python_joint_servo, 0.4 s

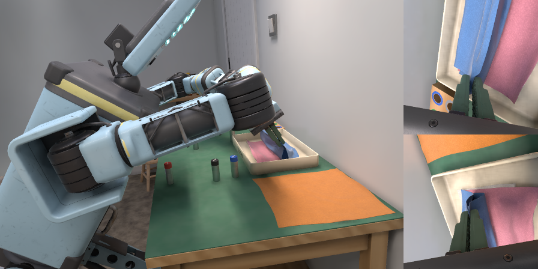R joints 139 4 -96 89 73 -83 -2, 584 52 876, 51 -1 -86, -86 2 -51, 2. L joints 136 55 -93 114 -109 77 -30, 589 256 874, 51 -1 -86, -86 2 -51, 7. Torso joints 263. Base. Camera 281 -805 1178, 7 96 -27, 99 -10 -11
right.servo_j([2.426, 0.074, -1.673, 1.549, 1.269, -1.454, -0.041])
right.gripper.move(0.002)
left.servo_j([2.379, 0.957, -1.628, 1.991, -1.895, 1.336, -0.519])
left.gripper.move(0.007)
torso.move(0.263)
base.move(0.000, 0.000, 0.000)

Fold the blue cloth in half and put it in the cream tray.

right.servo_j([2.403, 0.085, -1.682, 1.634, 1.252, -1.467, 0.034])
right.gripper.move(0.000)
left.servo_j([2.363, 0.992, -1.646, 2.070, -1.910, 1.339, -0.472])
left.gripper.move(0.006)
